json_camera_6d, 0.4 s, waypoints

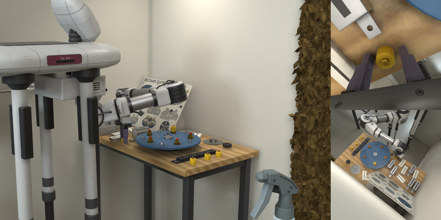R -205 146 2191, -2 98 20, 37 19 -91, 42. Base. Camera 595, 1 -98 -20
{"arm": {"position": [-0.205, 0.146, 2.191], "rotation": [0.929, -0.054, 0.367, 0.370, 0.189, -0.910], "gripper": 0.042}, "base": [0.000, 0.000, 0.000]}

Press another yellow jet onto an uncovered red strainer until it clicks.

{"arm": {"position": [-0.205, 0.146, 2.191], "rotation": [0.929, -0.054, 0.367, 0.370, 0.189, -0.910], "gripper": 0.002}, "base": [0.000, 0.000, 0.000]}
